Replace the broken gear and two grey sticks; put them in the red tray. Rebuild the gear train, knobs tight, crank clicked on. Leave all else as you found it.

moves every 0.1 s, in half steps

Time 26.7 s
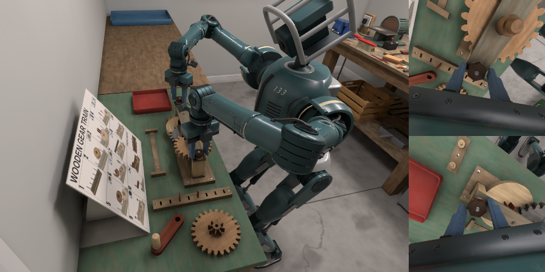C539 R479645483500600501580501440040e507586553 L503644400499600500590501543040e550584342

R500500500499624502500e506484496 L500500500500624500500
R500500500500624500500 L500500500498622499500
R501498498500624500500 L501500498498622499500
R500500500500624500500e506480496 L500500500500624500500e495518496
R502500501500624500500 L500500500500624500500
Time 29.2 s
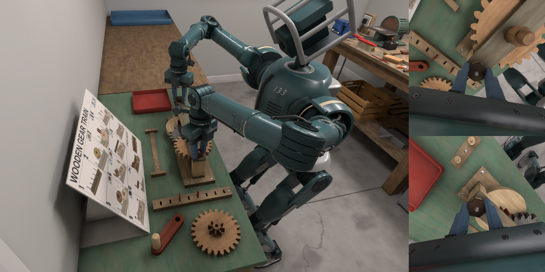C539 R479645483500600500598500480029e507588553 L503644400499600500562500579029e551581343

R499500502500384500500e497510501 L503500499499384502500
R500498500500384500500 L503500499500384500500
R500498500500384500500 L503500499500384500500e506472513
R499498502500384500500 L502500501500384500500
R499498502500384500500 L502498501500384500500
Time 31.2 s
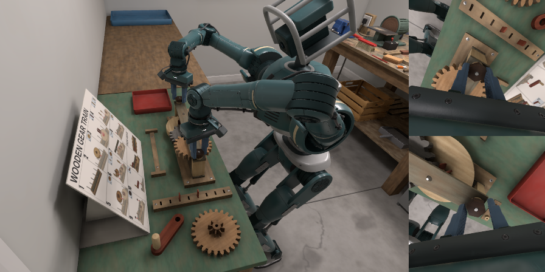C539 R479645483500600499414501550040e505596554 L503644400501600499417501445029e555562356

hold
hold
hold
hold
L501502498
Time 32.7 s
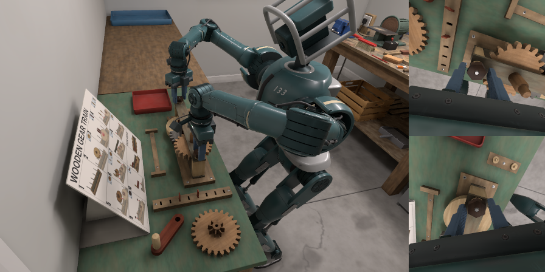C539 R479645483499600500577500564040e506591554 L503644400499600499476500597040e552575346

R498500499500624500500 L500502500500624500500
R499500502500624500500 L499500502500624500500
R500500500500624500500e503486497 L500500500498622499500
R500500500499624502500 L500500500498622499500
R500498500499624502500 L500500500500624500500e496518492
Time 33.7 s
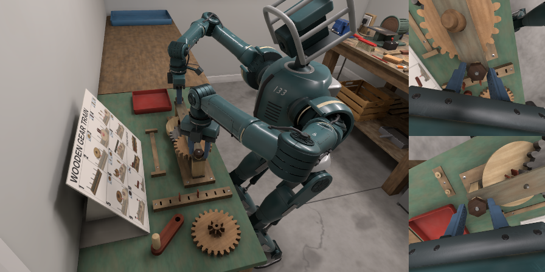C539 R479645483500600501502501400040e508584552 L503644400499600501591501458040e549588341

R501500498499624502500 L500502500501624498500
R503500499499624502500e508480496 L500500500500624500500
R500500500500614500500 L500500500498614499500
R500500500500598500500 L500500500500600500500
R500500500500570500478 L500500500500570500478
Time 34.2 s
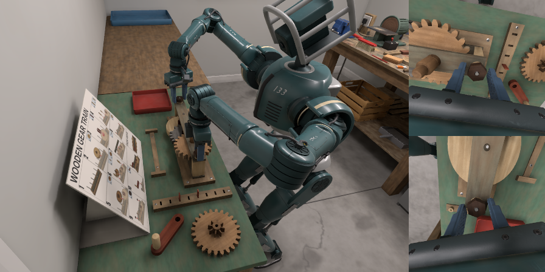C539 R479645483500600500417500444040e509579551 L503644400501600501514501401040e548592340

R500500500500534500500 L500500500500534500500
R500500500
hold
hold
hold
R500500500500474500500 L500500500500472500500e504488501
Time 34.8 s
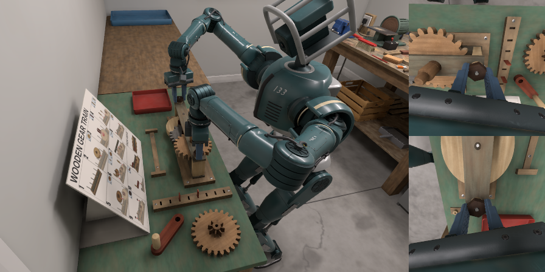C539 R479645483500600501414501449029e509579551 L503644400500600501507501400030e548593340

R500500500500426500500e497506501 L500500500500424500500
R500500500500390500500 L500500500500390500500
R500500500500378500500 L500500500500380500500
R500500500501376498500e494516504 L500500500500376500500e506482502
R500500500501376498500 L500500500502376501500
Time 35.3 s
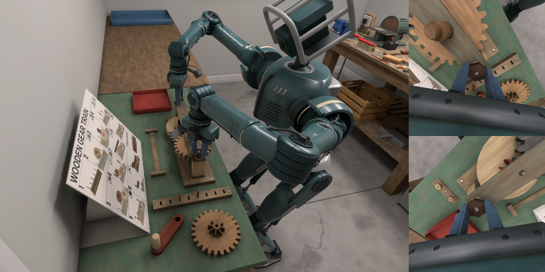C539 R479645483500600501496501400029e508582552 L503644400500600501588501452029e549589341

R500500500501376498500 L500500500500376500500e507478505
R500500500501376498500 L500500500500376500500
R500500500501376498500e497512503 L500500500502376501500
R500500500501376498500 L500500500502376501500e506476506
R500500500501376498500 L500500500500376500500
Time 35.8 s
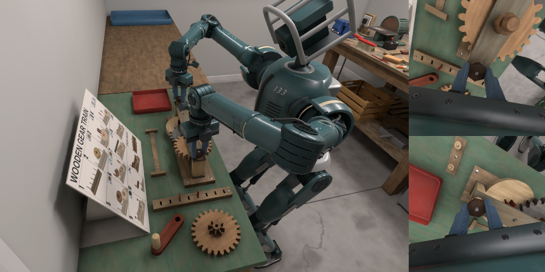C539 R479645483499600500588501453029e507586553 L503644400499600500581500558029e550583342

R499500502501376498500 L500500500499376502500
R499500502501376498500 L500500500501376503500e507476509
R499500502501376498500 L500500500499376502500
R500500500501376498500e496508499 L500500500499376502500
R500500500503376499500 L500500500500376500500e508472513
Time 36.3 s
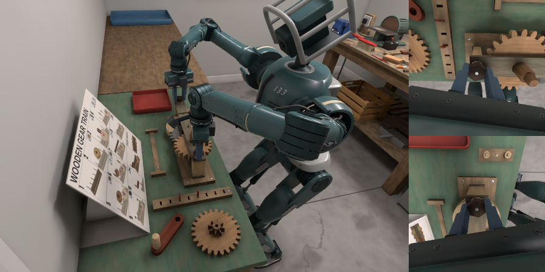C539 R479645483500600500581501559029e506590554 L503644400500600499483501599029e552577345

R499500502503376499500 L502500501500376500500
R499500502501376498500 L502500501499376502500
R499500502501376498500e496508499 L502500501500376500500e508468518
R499500502501376498500 L502500501500376500500
R499500502501376498500 L502500501499376502500
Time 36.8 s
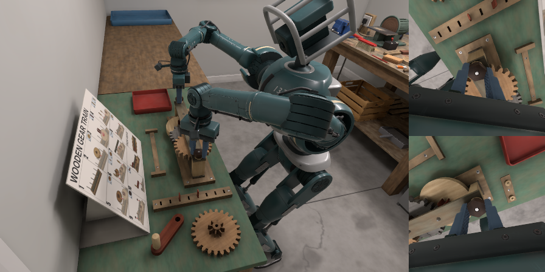C539 R479645483500600499482501598029e505593554 L503644400501600499404501527029e553569350

R499500502503376499500e496508499 L502500501499376502500
R499500502502384501500 L502500501502386501500
R499500502500398500500 L502500501502402501500e509470522
R499500502503428499500 L500500500500430500500
R499500502502466501500 L500500500500466500500
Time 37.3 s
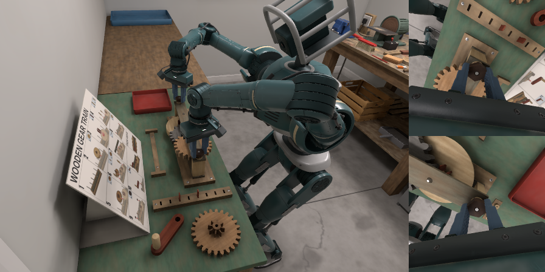C539 R479645483500600500414500551029e504595554 L503644400501600500416501446029e555562355

hold
hold
R499500502500500500511 L500500500500500500511
hold
hold
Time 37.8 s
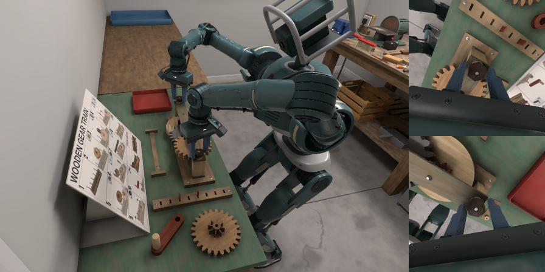C539 R479645483500600500413501550040e505596554 L503644400501600500416501445040e555562355

hold
R501500498502508501500 L500500500499508502500
R501500498502550501500 L500500500500542500500
R501500498500596500500e503490499 L500500500500578500500
R498500499500620500500 L500500500500596500500
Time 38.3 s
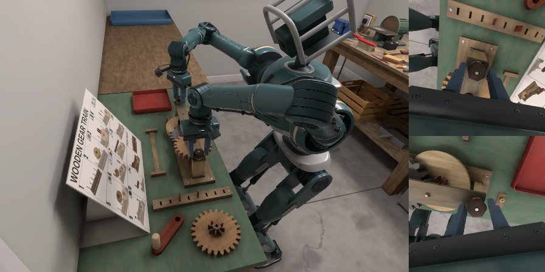C539 R479645483500600500444500583040e505595554 L503644400500600499402500480040e555564353

R498500499499624502500 L500500500500600500500
R500500500499624502500e504486499 L500500500498600499500
R500500500500624500500 L500500500498600499500
R500498500500624500500 L500500500500602500500
R500500500500624500500e504488499 L500500500501602498500
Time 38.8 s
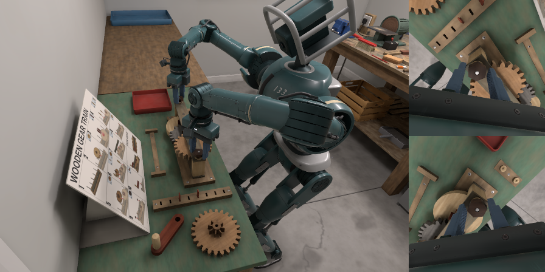C539 R479644483500600500551500586040e505592554 L503643400500600499424500565040e553571348

R502500501499624502500 L500500500500600500500
R500500500499624502500 L500500500500600500500e495518490
R500500500499624502500 L500500500500600500500
R500500500500624500500e503484497 L500500500500600500500
R500500500500624500500 L500502500500600500500
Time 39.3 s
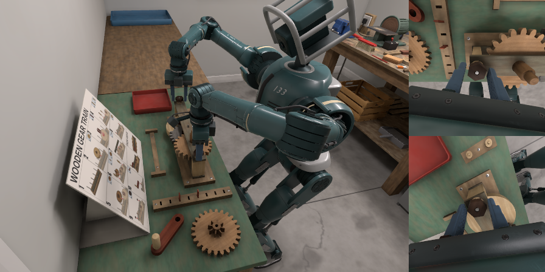C539 R479645483500600500600500492040e506588553 L503643400499600500505500600040e552577345

R500500500500624500500 L500502500498600499500
R500500500500624500500e505486498 L499500502498602499500
R500500500499624502500 L499500502500602500500
R500498500501624503500 L500500500500600500500e498516493
R500500500500624500500 L501500498500600500500
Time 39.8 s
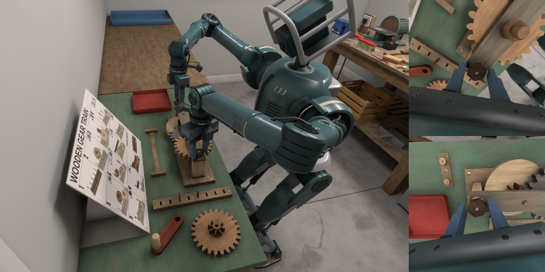C539 R479644483500600501546501411040e508585553 L503643400499600500577501564040e551583342

R500500500500624500500e506480496 L500500500500602500500
R500500500500624500500 L500502500500600500500
R501500498500624500500 L500500500500600500500
R500500500500620500500e506482494 L500500500500598500500
R500500500502608501500 L500500500498578499500
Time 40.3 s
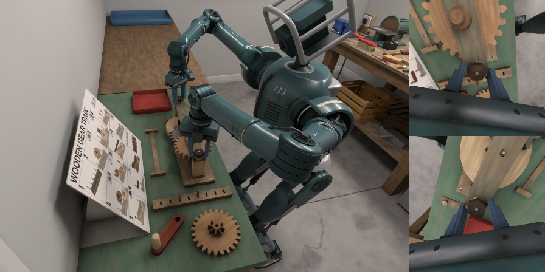C539 R479644483501600501433501426040e509581551 L503643400499600501596501472040e550588341

R500500500502588501478 L502500501498554499478
R500500500500550500500 L499500502500530500500
R500500500500518500500
hold
R500500500500492500500 L500500500500490500500e501492503
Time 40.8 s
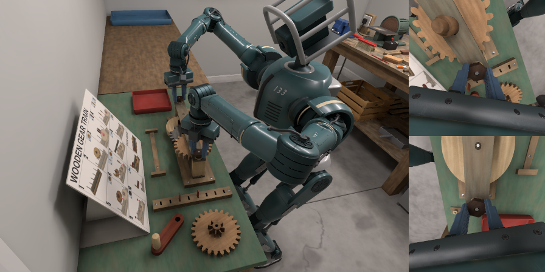C539 R479645483501600501413501450030e510579551 L503643400500600501589501455029e549589341

R500500500500450500500 L500500500500450500500e505482504
R500500500500404500500 L500500500500406500500
R500500500500382500500e495516507 L500500500500384500500
R500500500500378500500 L500500500502380501500
R500500500500376500500 L500500500502378501500e507478505
